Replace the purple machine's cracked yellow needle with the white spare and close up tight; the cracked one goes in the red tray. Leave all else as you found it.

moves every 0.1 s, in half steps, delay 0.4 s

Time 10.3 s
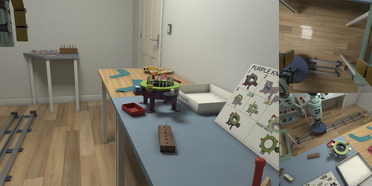C516 R407509426500600500524500403176e327349467

hold
R512504519
R531510549
R551516581499500498500
R565520600501500496500
R570522611502500493500
R573524616504498491460
R573522616506498486460
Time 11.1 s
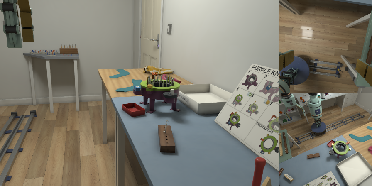C516 R412511433500600500524500403176e329349469

R573520616508500483460
R573522614507500481460
R575524616507498481460
R573522616508498479460
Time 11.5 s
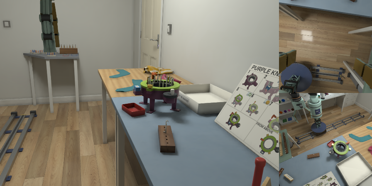C516 R428516459505600500525499403153e339353481

R575522614508498479460
R573520614510498476464
R575522616510498476500
R573522616508500477500
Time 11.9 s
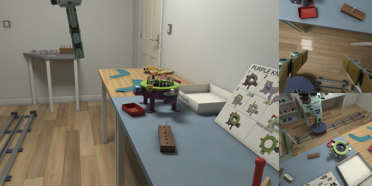C516 R442520479514599502525499403103e344355489

R573520616508500479500
R575522616508498479500
R575520614507498481500
R573522616508498483500
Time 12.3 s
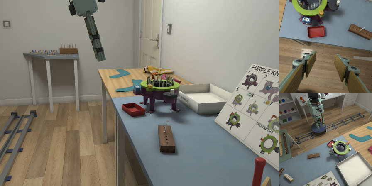C516 R457525503528596506525499403060e350358499

R574522618506498484500
R574520618506498486500
R576520619505498488500
R572518610504500491500
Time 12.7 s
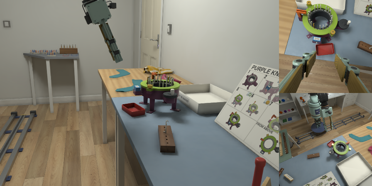C516 R472529527538592509525499403060e358364511

R563516601504500493500
R545512575
R524508539
R508500514503498495500
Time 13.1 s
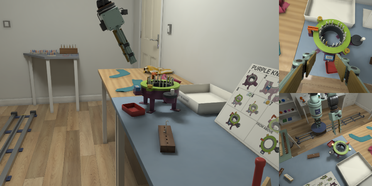C516 R487534550544589511526499403060e367373523

hold
hold
hold
R522502510
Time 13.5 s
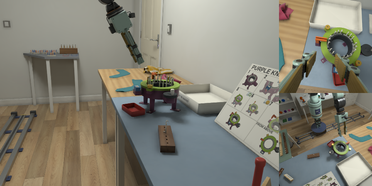C516 R495536563546588512526500403060e373381532

R545508525
R572522539500502500500
R584532546
R586544544501502498500
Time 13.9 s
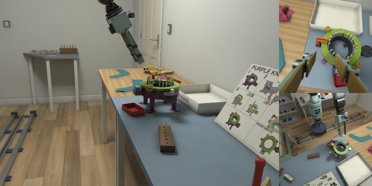C516 R495536563547588513526500403060e373381532

R571552538501502496500
R544554523
R517548510
R502532499
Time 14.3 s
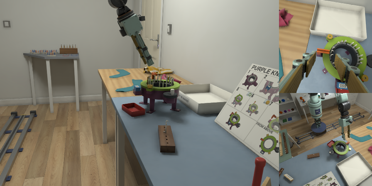C516 R512542573545588512525500403060e384395538

R498514499503500495480
R500504500501500498500
R500500500
hold
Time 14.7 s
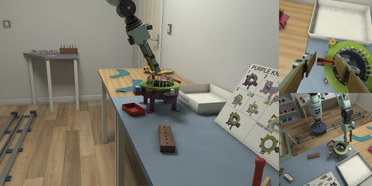C516 R518552575547588512524500403060e389404541

hold
hold
hold
hold
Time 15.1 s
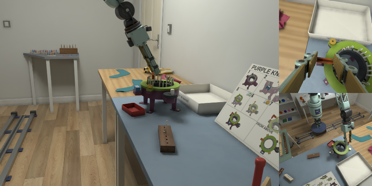C516 R518552575548587512524500403051e389404540

R500490500
R500476500
R500460500
R498452499
R500464500
R500468500
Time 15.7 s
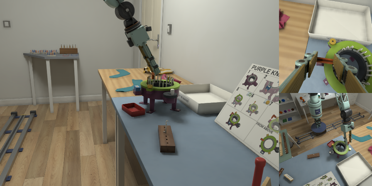C516 R518551576548587512524500403051e389403540

R500478500
hold
R502502501
hold
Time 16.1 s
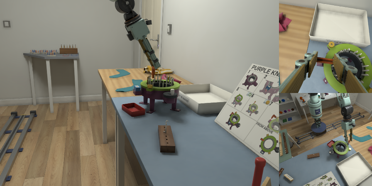C516 R517542575548587512525500403051e386399539

R496500499498498501500
R477502494487484504500
R455506490473468508500
R438516487464456511500
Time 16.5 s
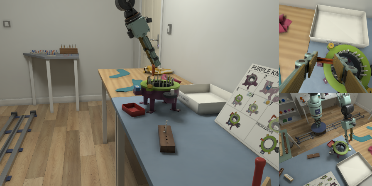C516 R518541575548587512524500403051e385398539

R427528486456452513500
R425538484454450513500
R425542484453448516500
R429550485453448516500
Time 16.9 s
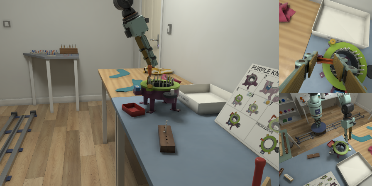C516 R512542574544590509540490409051e384397540

R432552487453448516500
R438552489452448514500
R443552490452448514500
R448554492452448514500
